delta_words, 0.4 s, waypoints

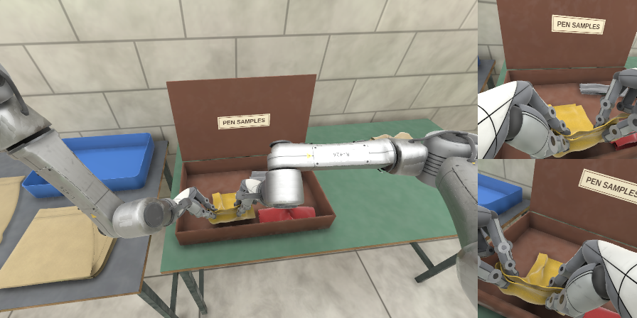R 2 554 360, -33 93 -13, -12 10 99, 0, tips 17 41 135, 26 54 136, 9 55 137, -11 46 60. L -82 552 350, 62 78 3, 17 -10 -98, 0, tips 17 -39 136, 26 -51 135, 9 -53 137, -11 -46 60. Base. Camera 1510, 0 69 73, 100 0 0

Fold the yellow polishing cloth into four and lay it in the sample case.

R down 10 away 25 tipnear 4t503524491i496489495m497487493r500500500 L down 10 away 30 tipnear 4 tipleft 1t503475490i496508497m497512493r500500500 B500501500
